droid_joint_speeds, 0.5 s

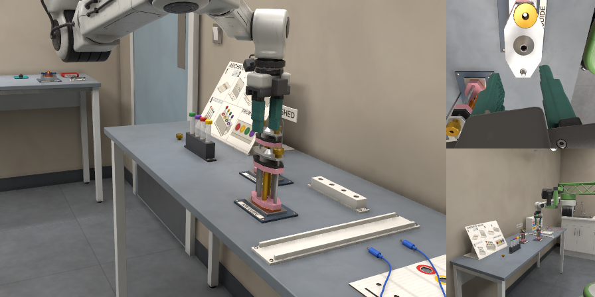R joints 79 107 -94 133 100 -75 127, 714 -152 1030, 0 0 -100, -96 -27 0, 42. Torso joints 423. Base. Camera 188 -1089 1277, 39 88 -27, 92 -40 3

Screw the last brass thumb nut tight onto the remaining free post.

[-0.52, -0.04, 0.02, 0.16, -0.05, -0.01, 0.05, 0.55, -0.002, 0.000, 0.000, 0.000]
